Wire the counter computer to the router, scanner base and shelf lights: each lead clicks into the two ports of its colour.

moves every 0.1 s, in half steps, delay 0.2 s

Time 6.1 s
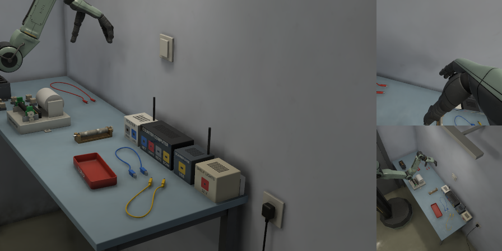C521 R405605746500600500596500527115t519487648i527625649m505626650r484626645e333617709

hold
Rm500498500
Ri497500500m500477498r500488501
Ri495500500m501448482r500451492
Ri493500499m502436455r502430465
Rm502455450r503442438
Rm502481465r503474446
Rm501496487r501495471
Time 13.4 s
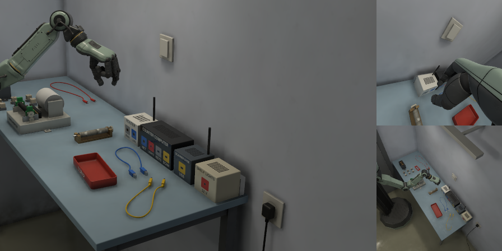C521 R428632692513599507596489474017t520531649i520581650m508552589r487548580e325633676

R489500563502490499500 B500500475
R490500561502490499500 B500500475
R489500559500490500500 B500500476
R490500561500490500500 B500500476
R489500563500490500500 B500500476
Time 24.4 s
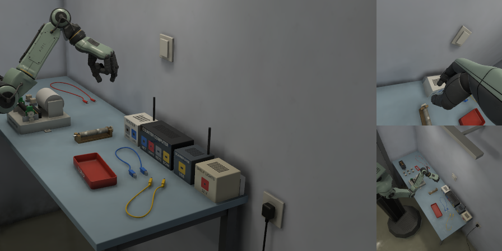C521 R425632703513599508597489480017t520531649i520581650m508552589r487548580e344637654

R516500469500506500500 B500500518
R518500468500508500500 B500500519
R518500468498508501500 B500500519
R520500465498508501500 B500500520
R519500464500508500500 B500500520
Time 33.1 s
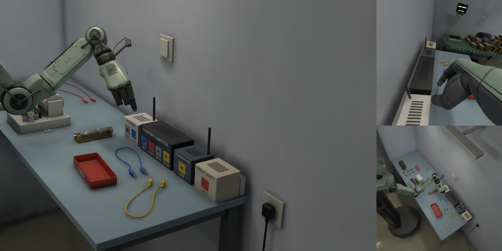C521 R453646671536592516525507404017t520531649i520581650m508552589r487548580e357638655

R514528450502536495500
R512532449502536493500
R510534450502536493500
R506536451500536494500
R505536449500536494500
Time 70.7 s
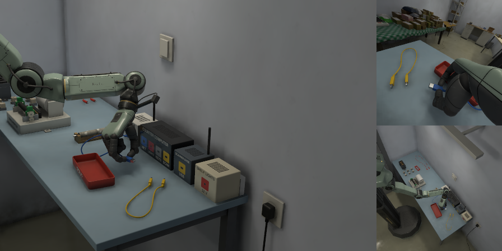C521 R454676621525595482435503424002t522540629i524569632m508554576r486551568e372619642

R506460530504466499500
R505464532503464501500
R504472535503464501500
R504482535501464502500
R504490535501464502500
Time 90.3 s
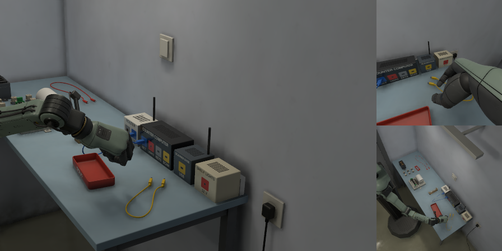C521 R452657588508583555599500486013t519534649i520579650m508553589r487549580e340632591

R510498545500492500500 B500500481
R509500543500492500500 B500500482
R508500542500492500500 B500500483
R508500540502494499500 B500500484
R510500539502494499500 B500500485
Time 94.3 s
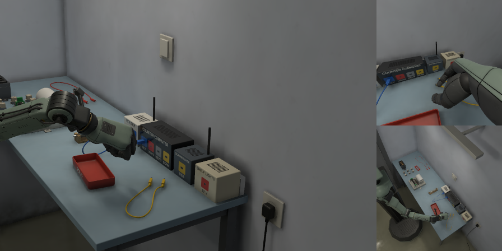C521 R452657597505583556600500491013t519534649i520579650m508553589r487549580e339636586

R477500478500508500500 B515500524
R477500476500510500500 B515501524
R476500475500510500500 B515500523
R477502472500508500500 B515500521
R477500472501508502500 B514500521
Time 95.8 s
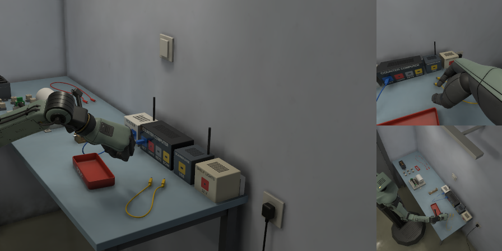C521 R452657595506583556600500490013t519534649i520579650m508553589r487549580e338640579

R497500486 B503500503
R498500488500502500500
R499500492500502500500
R498500494
R499500496
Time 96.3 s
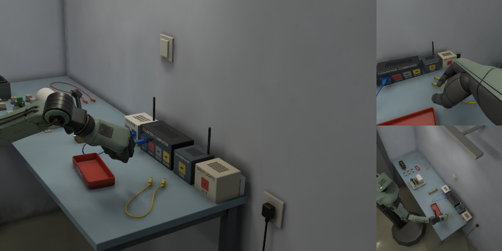C521 R452657593506583556599500489013t519534649i520579650m508553589r487549580e338640578

hold
hold
hold
hold
R518498498
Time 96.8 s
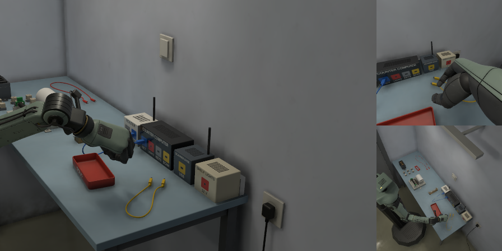C521 R452657592507583556599500488013t519534649i520579650m508553589r487549580e338640578

R538498495
R555508493500498500500
R565522492
R569536490
R567546491
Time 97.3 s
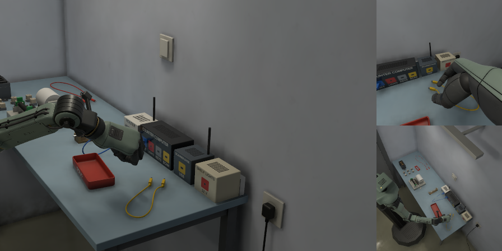C521 R461659590506583556599500489013t519534649i520579650m508553589r487549580e345640576

R553548494
R537542496
R523532498497500499500
R515520499
R506510498
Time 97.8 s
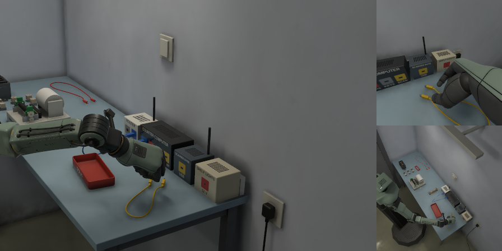C521 R475670589505583556599500490013t519534649i520579650m508553589r487549580e358636574

hold
hold
hold
R498506511504500501500t500503500i500498500
R497514520508500499500t501505499i501497499
R493520528510500499500t501510498i501492498m500500498r500500498
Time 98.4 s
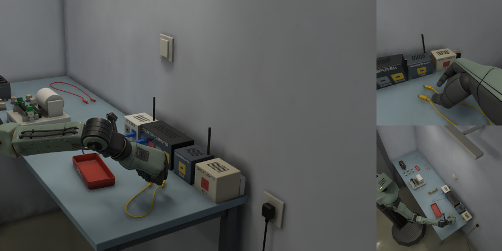C521 R477672588506583555599500490013t519534649i520579650m508553589r487549580e359636574

R491522533512500498500t500500499i500499500m500500501r500500499
R491524533515500499500t500497500m500500501r500500501
R491526529513502500500r500500501
R494526519508502499500
R497526510
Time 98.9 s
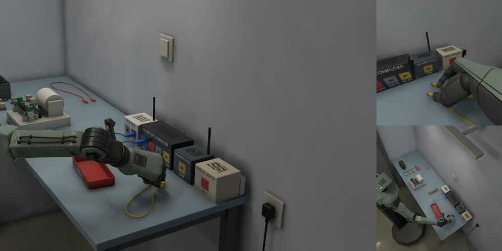C521 R475677596506577564600500490007t520538648i521575650m508553590r487549579e356637575

R501518502502500499500
R500510500
hold
hold
R500502500
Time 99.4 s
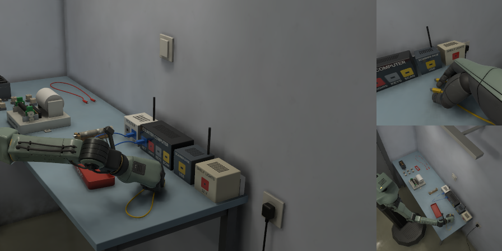C521 R474683599507574567599500489009t520536648i521576650m508553590r487549580e355637575

Rt499499501
Rt499503500i500497500
R500500500t499504500i500496500
Rt499505500i500496500
Rt499504500i500496500
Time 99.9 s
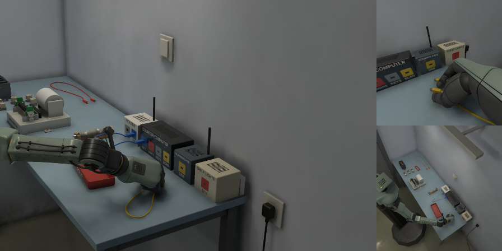C521 R474683599507574567599500489008t520537649i521575650m508553590r487549580e355637575

R499500498t499504500i500496500
Rt499505500i501495500
Rt499504500i501495500
Rt499501500i500499500
Rt500506498i501494498m500500499r500500499
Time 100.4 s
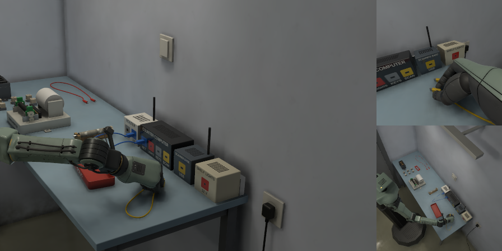C521 R474683599507574567599500489000t520542649i521569650m508553590r487549580e355637575

Rt500509497i501491497m500499496r500500496
Rt500507498i501494498
Rm500500496r500500496
Rm500500496r500500497
Rr500501497
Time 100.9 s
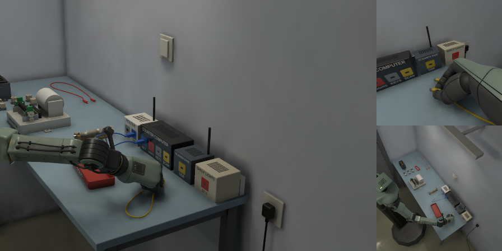C521 R474683599507574567599500489000t520544649i522568650m508552586r487549577e355637575

Ri501494498m500500497
R500496500t500510497i502489497r500501498
R500492500t500516495i502484495m500501497r500501497
R500484500t501516495m500500497r500501497
R500478500i503484494m500500497r500501497
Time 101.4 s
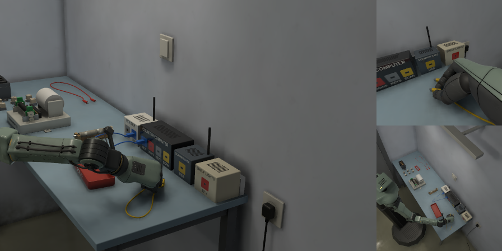C521 R474682599507574567599500489000t520544649i522567650m508552582r487550573e355637575

R500472500m500501497
R500468500r500501498
R500470500
R500476500
R500486500
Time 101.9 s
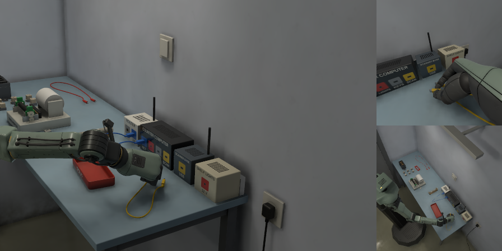C521 R474676599507574567599500489000t519544649i523566650m508554577r486551568e355637575

hold
hold
R501500504504502505500
R501496508510504509500
R500494513514506514500
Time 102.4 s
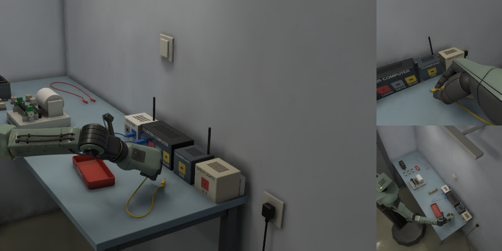C521 R474673599507574567599500489000t519544649i523566650m508554577r486552568e355637575

R501494515516508520500
R500492517519508523500
R500490519522510526500
R502490518521512529500
R502490516521512529500
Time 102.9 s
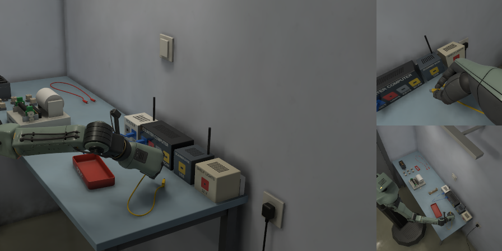C521 R474671603501565576597517484000t519544649i523566650m508554577r486552568e358636575

R500492517521512529500
R500494517519512529500
R502496516517512530500
R501496515516512528500
R501498515517512530500t503516494i502485494m500500499
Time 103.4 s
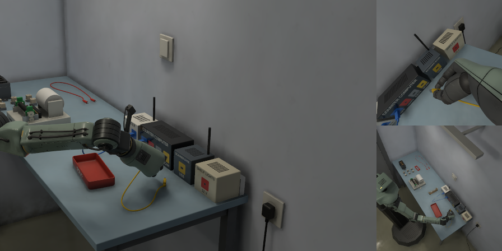C521 R474668609495548588586547480000t519544649i523566650m508554577r486552568e364635575

R501500515515514531500
R501500515513514531500
R500500513513512531500
R500500513513512531500
R500500513511514532500
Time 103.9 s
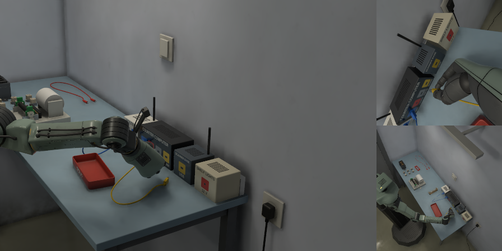C521 R474667613495532595565573479000t519545648i522567650m508554576r486552568e369632575

R500500513511514532500
R498502511511514532500
R500504511509512533500
R499506509508512533500
R499508509507514531500
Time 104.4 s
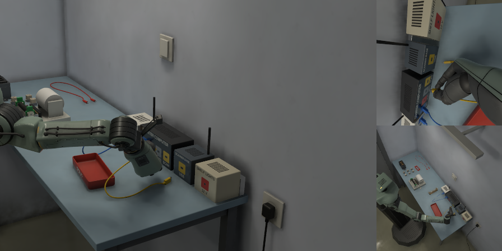C521 R474666617500519598536591482000t519545648i522567650m508554576r486552568e373630575

R497510510507514531500
R495512510506512534500
R497512510504512535500
R499514509502512531500
R501518510503510527500
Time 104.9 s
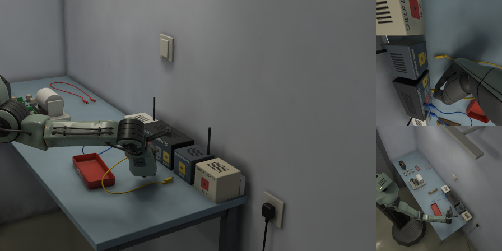C521 R474669620508513599503599486000t519545648i522567650m508554576r486552568e379628575

R508524512502508518500
R515528514500504513500
R513524512500502506500
R511514507t502519494i503481493
R503508503t502517494i503483493
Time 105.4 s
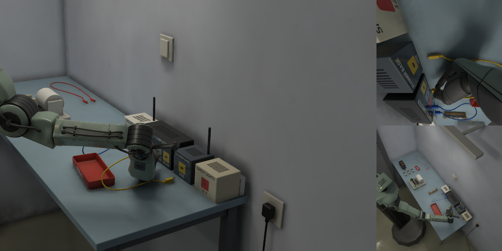C521 R476675623513513598480597490000t519545648i522567650m508554576r486552568e385623576

Rt502515495i502484494
hold
hold
hold
hold
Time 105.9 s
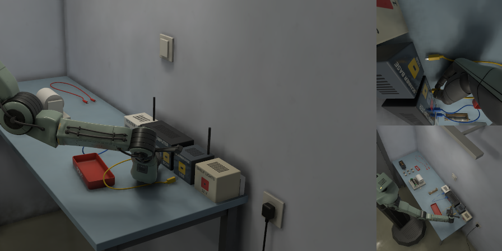C521 R477677624514513598480597490000t519545648i523567650m508554576r486552568e387622577

R504498501501500502500
R510496503502502506500
R510498503502502506500
R507500502501500504500
R505498502501500502500
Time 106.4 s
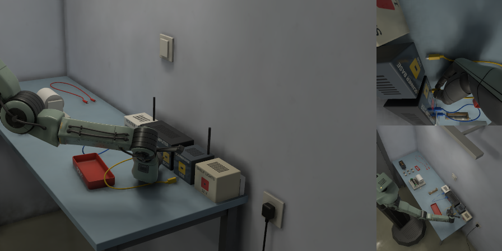C521 R478676624514513598478597491000t519545648i523567650m508554576r486552568e389621577

R505498502
R503500503
R506500504
R508500504
R508498504
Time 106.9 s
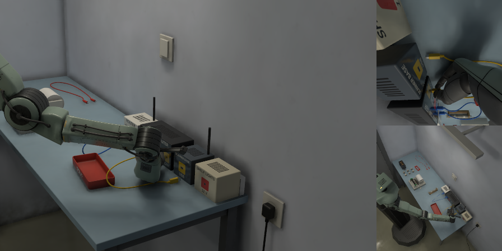C521 R480676625514513598476597491000t519545648i523567650m508554576r486552568e391619577

Rt502517494i502483493
Rt503520493i503479492
Rt504523491i504476490
Rt504526490i505473488
Rt505529488i505470486
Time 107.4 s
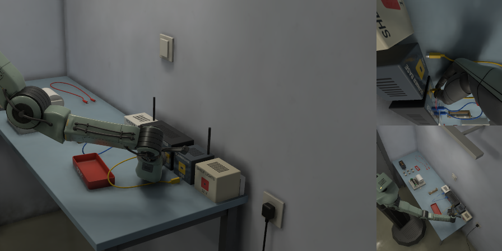C521 R481676625514513598476597491000t518545648i522567650m508554576r486552568e393618577

Rt505531486i504467483
Rt506537481i507461478
R503496503t508545475i509454471
R506496504t509546474i510453470
R508496506
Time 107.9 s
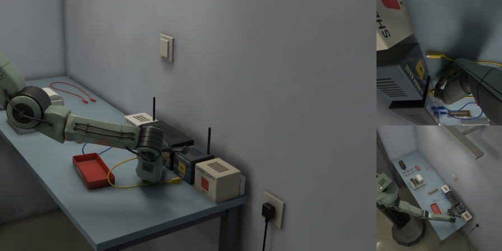C521 R481676625514513598476597491000t518547648i523567650m508554576r486552568e393618577

R509496507
Ri511451469
R506496506t510543475i511450469
hold
hold
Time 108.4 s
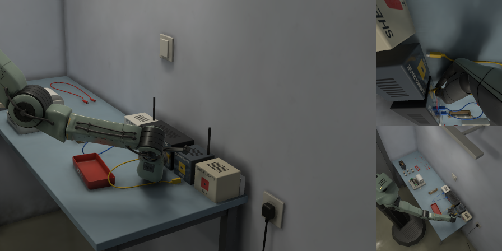C521 R482676626514513598475596491000t516550647i521570651m508554576r486552568e394617577

hold
hold
R505492507
R506490506
hold
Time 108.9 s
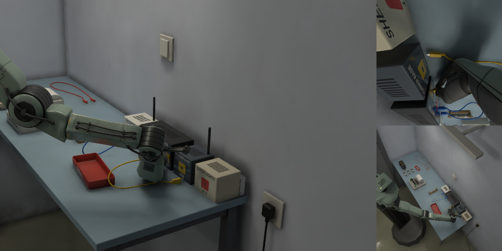C521 R482676626514513598475596491000t516551646i521570651m508554576r486552568e394617577

R506492506
hold
hold
R505492507
hold
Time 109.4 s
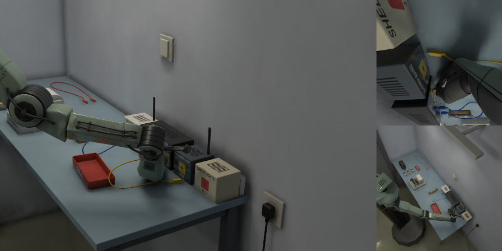C521 R482676626514513598475596490000t515552646i521572651m508554576r486552568e394617577

R507492508
hold
hold
hold
R503496503500500500500t510535480i510450472m500500501r500500501
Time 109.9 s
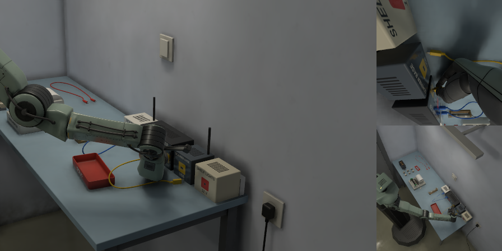C521 R482676626514513598475596490000t515553646i521573651m508554576r486552568e394617577

R503498501t507516492i505469486m500500502r500498505
R500498500t505494501i501493497m500500507r500497508
Rt504486503i499503499m500499508r500499507
Rt503486502i497504499m500500507r500499507
R502500499t503488502i498505500m500500505
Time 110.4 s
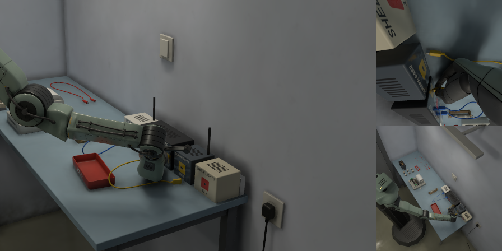C521 R482676626514514598474596490000t517550646i524571651m508554579r487550572e394617577

R502500493t501496501i499502500r500499503
R506498487t500501500m500500502
R510492480i500499500m500500502
R510488473
R507484472495500498500m500499502
